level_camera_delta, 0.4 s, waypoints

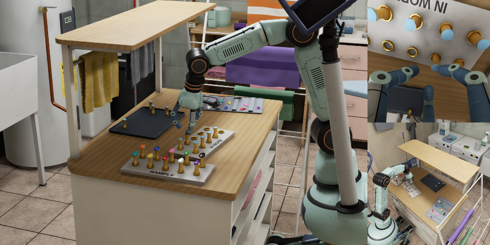R 12 674 1712, -14 98 14, -71 0 -70, 37, tips 0 -26 146, 23 14 146, -22 13 146. Base. Camera 1600, 0 36 93, 100 0 0

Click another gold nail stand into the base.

R480477581503500509501t500499500i500500500m499501500
